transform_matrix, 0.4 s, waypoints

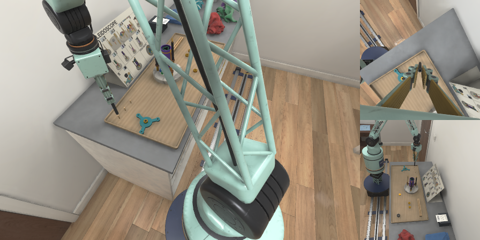R 629 100 162, 0 0 -100, 99 -17 0, 13. Base. Camera 38 166 718, 46 -35 -82, -61 -79 0
matrix: 0.172 0.985 0.004 0.629 0.985 -0.172 0.000 0.100 0.001 0.004 -1.000 0.162; gripper: 0.013
base: 0.000 0.000 0.000

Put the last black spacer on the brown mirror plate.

matrix: 0.068 0.998 0.000 0.635 0.998 -0.068 0.000 0.065 0.000 0.000 -1.000 0.222; gripper: 0.008
